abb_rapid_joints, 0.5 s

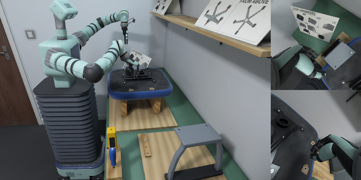R joints 75 58 -54 118 94 -116 116, 494 -155 337, 1 0 -100, 99 -13 1, 5, tips 12 29 105, 20 47 106, 6 47 106. L joints 97 84 -67 102 -108 124 -85, 440 269 452, 6 -68 -73, 7 -73 68, 52, tips 12 -7 104, 18 -72 105, 3 -71 105. Torso joints 297. Base. Camera 472 -1149 767, 3 88 -48, 100 -3 0
T_ROB_R: MoveAbsJ [75.1,57.5,-53.7,117.9,93.9,-115.8,115.9], vmax, fine, tool0;
T_ROB_R: g_MoveTo 5.2;
T_ROB_R: Set_thumb [12.4,29.5,104.9];
T_ROB_R: Set_index [20.3,47.4,105.5];
T_ROB_R: Set_middle [6.1,47.2,105.6];
T_ROB_L: MoveAbsJ [96.8,84.4,-66.6,102.1,-108.5,123.9,-84.7], vmax, fine, tool0;
T_ROB_L: g_MoveTo 51.7;
T_ROB_L: Set_thumb [12.5,-7.1,104.2];
T_ROB_L: Set_index [18.0,-71.7,105.2];
T_ROB_L: Set_middle [3.0,-71.1,105.0];
Set_torso [296.8];
Set_base [0.0,0.0,0.0];

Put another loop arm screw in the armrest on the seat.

T_ROB_R: MoveAbsJ [85.2,45.0,-52.5,112.8,99.7,-113.6,103.8], vmax, fine, tool0;
T_ROB_R: g_MoveTo 0.0;
T_ROB_R: Set_thumb [13.1,34.3,103.3];
T_ROB_R: Set_index [19.7,45.1,105.0];
T_ROB_R: Set_middle [5.0,46.2,104.6];
T_ROB_L: g_MoveTo 51.6;
T_ROB_L: Set_thumb [12.4,-7.2,104.3];
T_ROB_L: Set_index [18.4,-72.1,104.9];
Set_base [0.0,0.1,0.0];
